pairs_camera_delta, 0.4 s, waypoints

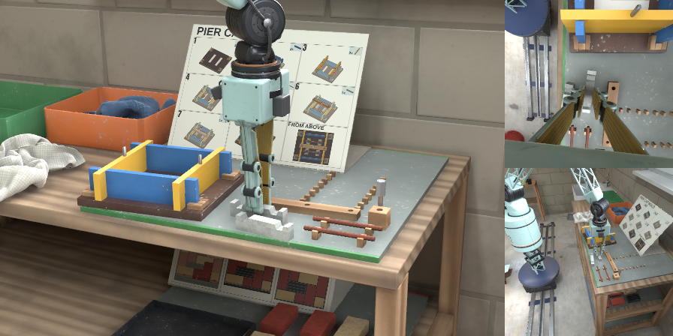R 11 56 1497, 2 94 33, 47 -30 83, 20. Base. Camera 603, -2 -94 -33

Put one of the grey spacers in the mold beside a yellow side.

position x=-16 y=-68 z=-11 rotation rx=+0.2 ry=+6.4 rz=+2.3 grip=-10 | base forward=+0 left=+0 turn_left=+0.0
